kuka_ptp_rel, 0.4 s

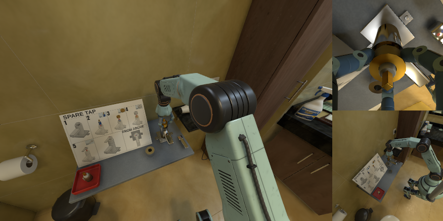R joints -7 27 77 -1 66 164, 547 64 131, 0 0 -100, -92 -39 0, 40, tips 0 -27 146, 24 14 146, -25 14 146. Torso joints 171. Camera 63 187 632, 75 -21 -63, -27 -96 0

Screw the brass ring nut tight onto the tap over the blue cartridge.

PTP_REL {A1 0.02, A2 0.01, A3 0.01, A4 0.01, A5 -0.06, A6 -0.73}
GRIP(31.6)
SET_thumb({thumb_x 0.0, thumb_y -28.5, thumb_z 13.2})
SET_index({index_x 32.0, index_y 17.8, index_z 20.0})
SET_middle({middle_x -31.5, middle_y 21.3, middle_z 19.1})
